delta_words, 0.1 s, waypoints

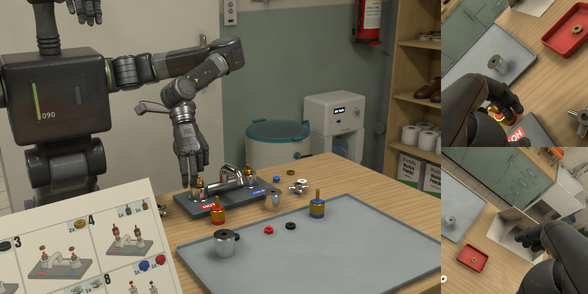R -282 61 1002, 0 100 0, 47 0 -88, 96, tips 15 -12 123, 21 106 124, 4 106 125, -13 107 122, -28 104 102. L -101 458 1029, 0 100 -1, -30 1 95, 30, tips 15 -24 124, 24 -69 125, 6 -69 125, -10 -40 66, -22 -39 59. Camera 1402, -1 34 94, 100 4 0

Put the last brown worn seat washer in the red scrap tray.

R right 0 cw 1 L right 20 up 5 away 35 tipaway 1 ccw 5t500500500i500500500m500500500r500500500l500500500
